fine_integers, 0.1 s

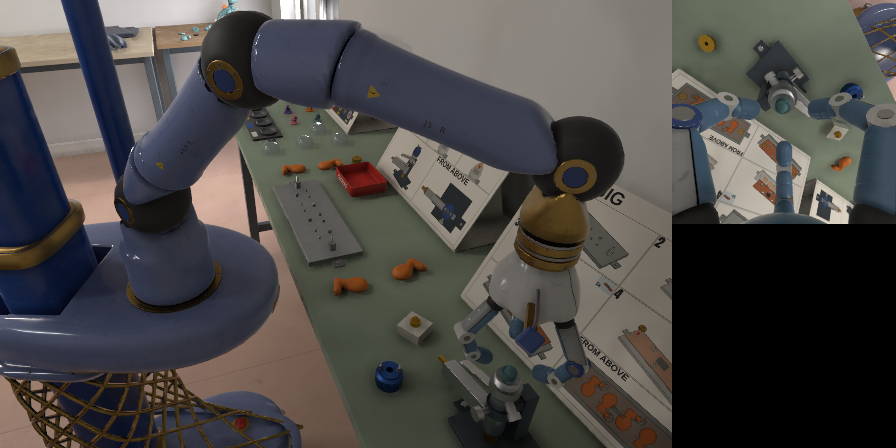R 566 -226 174, -1 0 -100, -66 76 1, 51, tips 0 -33 134, 29 17 135, -29 17 134. Base. Camera 391 -610 605, -6 83 -55, 100 7 -1
56575,-22620,17421,10940,-29319,-24,5131,0,-3346,13445,2893,1690,13481,-2934,1717,13446,0,0,0

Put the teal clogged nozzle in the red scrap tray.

56584,-22621,16196,10939,-29324,-18,3271,0,-2246,13245,1993,1090,13281,-1934,1117,13246,-4,3,0
